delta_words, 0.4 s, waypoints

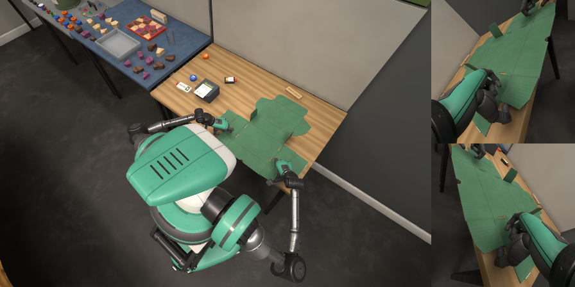R 286 1118 439, 0 99 13, -8 -13 99, 28, tips 15 16 108, 16 75 108, 6 44 75, -10 41 66, -22 39 60. L 5 1114 678, 11 99 1, -99 11 -7, 27, tips 14 -17 107, 16 -75 107, 6 -44 74, -10 -40 66, -21 -39 59. Base. Camera 1124, -3 88 48, 100 4 0

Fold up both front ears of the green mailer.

R left 13 up 27 away 9 tipaway 0 close 16t508506497i500500500m500500499r500500500l501500499 L right 11 up 27 near 11 tipaway 0 close 4t507496498i500500500m500500500r500500500l500500500 B500500500
